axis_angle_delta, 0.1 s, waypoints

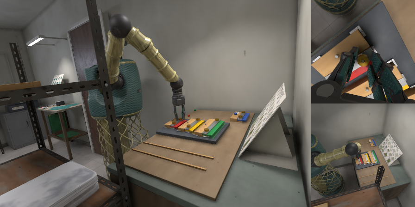R 603 -197 82, 0 0 -100, 91 41 0, 32. Camera 911 -1232 404, -41 89 -19, 91 40 -12

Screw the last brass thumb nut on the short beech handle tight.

position: 0.0 0.1 0.0; rotation: 0.02 -0.03 1.00 2.3
